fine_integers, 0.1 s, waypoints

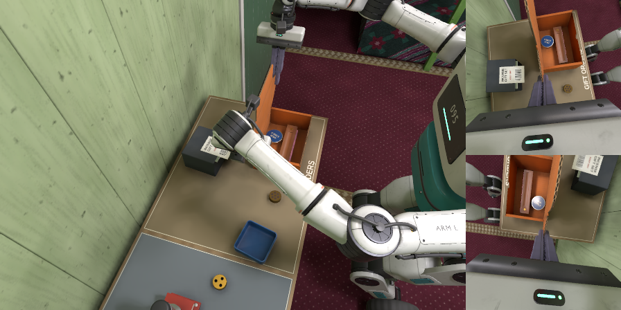R 574 -201 162, 2 21 -98, 100 -8 0, 2. L 597 86 144, -4 -45 -89, -100 8 0, 2. Base. Camera 494 585 842, 17 -56 -81, -97 -23 -4
57395,-20082,16165,-21940,-20256,-2344,198,59744,8596,14374,18686,-20318,4479,230,0,0,0

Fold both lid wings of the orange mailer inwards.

57183,-20021,16266,-22442,-19849,-2466,0,59520,8657,14472,19159,-19982,4702,0,-38,-8,5
